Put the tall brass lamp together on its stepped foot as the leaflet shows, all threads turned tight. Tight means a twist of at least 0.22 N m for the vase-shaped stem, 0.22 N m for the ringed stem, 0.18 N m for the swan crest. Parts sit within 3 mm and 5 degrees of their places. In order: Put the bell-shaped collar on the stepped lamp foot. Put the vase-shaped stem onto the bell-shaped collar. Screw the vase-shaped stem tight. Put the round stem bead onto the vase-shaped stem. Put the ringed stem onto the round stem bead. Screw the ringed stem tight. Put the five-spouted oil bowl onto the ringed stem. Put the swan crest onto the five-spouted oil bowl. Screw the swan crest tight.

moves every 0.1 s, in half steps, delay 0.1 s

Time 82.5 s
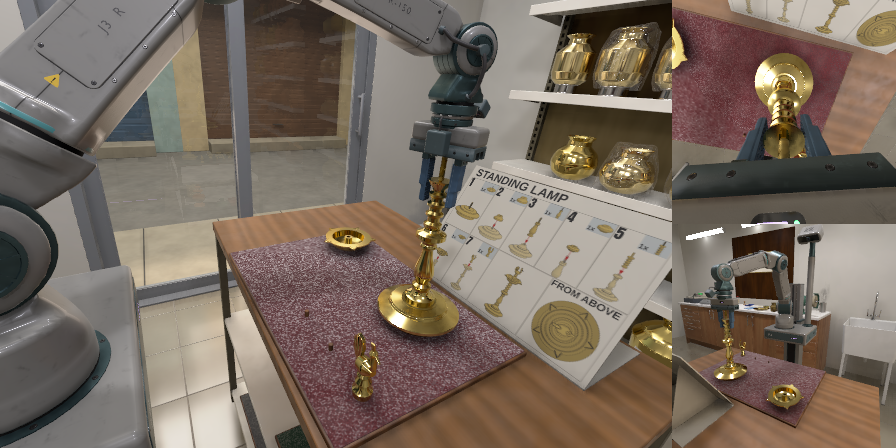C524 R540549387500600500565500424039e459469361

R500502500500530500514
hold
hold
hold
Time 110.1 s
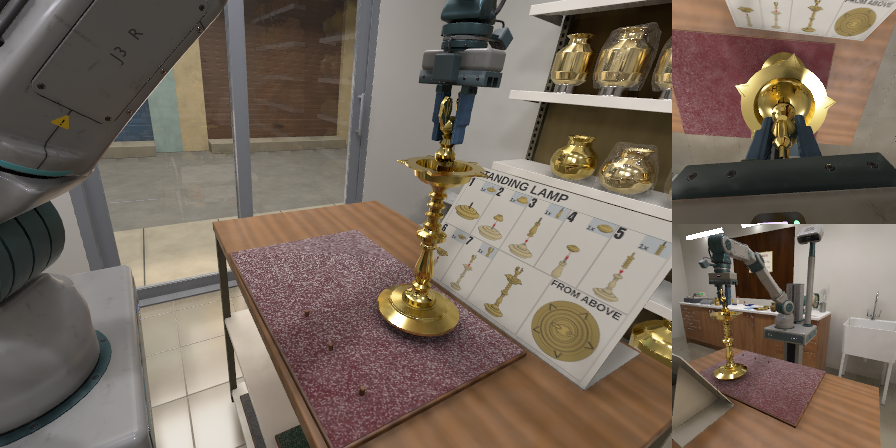C524 R540523387500600499563499422026e478468324

hold
hold
R496504501500550500500
R496504501500600500500
R496506501500628500500
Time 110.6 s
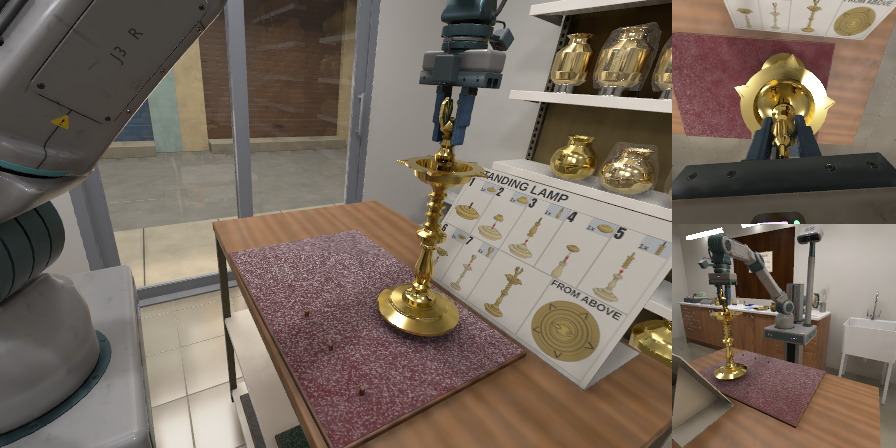C524 R540523387501600500555499417026e477467325

R498506499500628500500
R498506499500630500500
R498506499501630502500
R498506499501630502500
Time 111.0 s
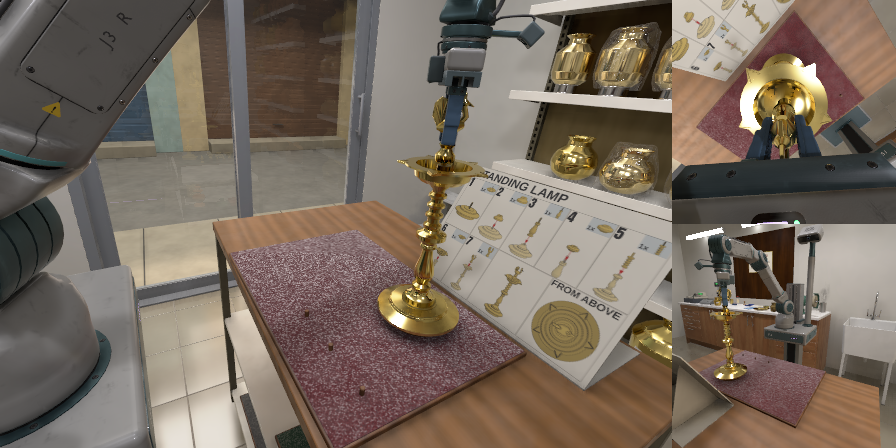C524 R540523387501600500471500404026e474465329

R498506499500630500500
R498506499498630501500
R497506497498630501500
R497506497500630500500
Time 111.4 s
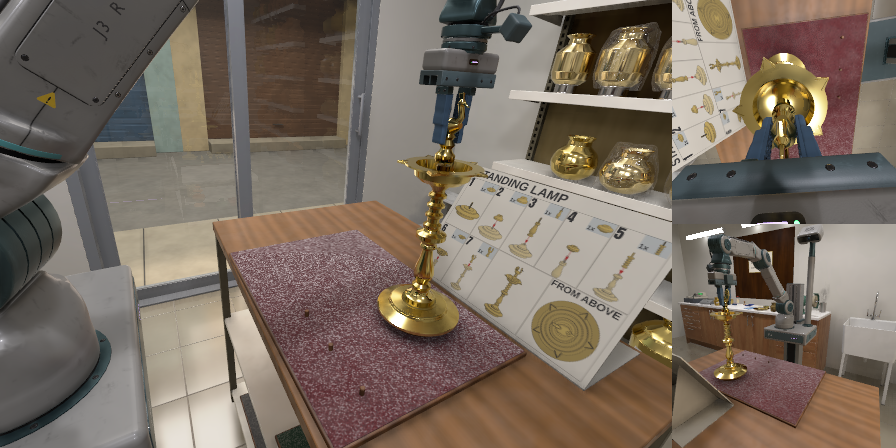C524 R540523387501600500408501462026e471464333

R495506497500630500500
R498506499500630500500
R498506499498630501500
R498506499498630501500
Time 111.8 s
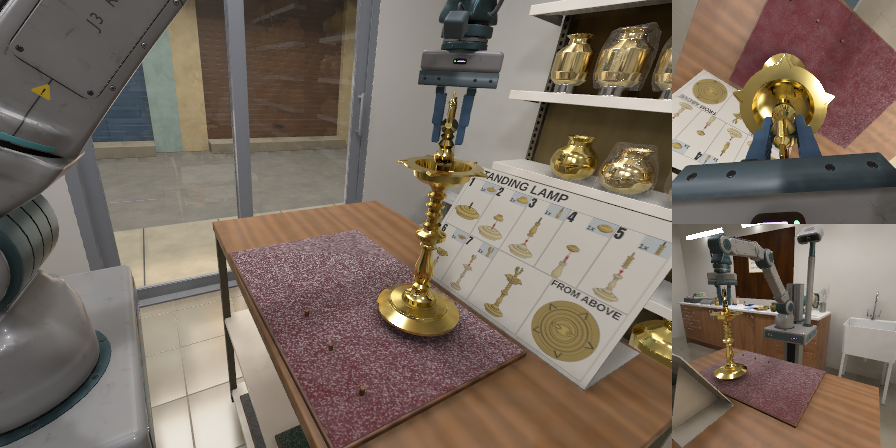C524 R540523387501600500412501548026e468463336

R495506497500630500500
R495506497500630500500
R495506497498630501500
R496506499498630501500
